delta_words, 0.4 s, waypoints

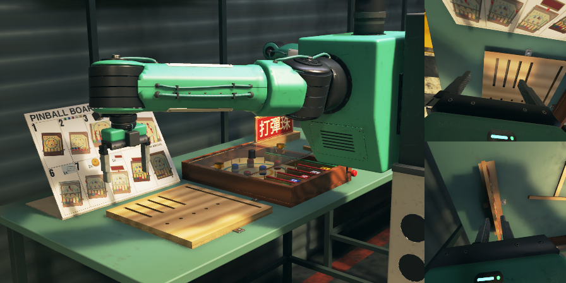R 231 389 2192, 0 100 -1, 73 -1 -68, 25. L -231 421 1433, 0 100 0, 72 0 69, 110. Base. Camera 519, -1 23 97, 100 2 0

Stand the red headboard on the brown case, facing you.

R down 6 away 1 tipaway 0 L left 19 near 17 ccw 4 B500500500
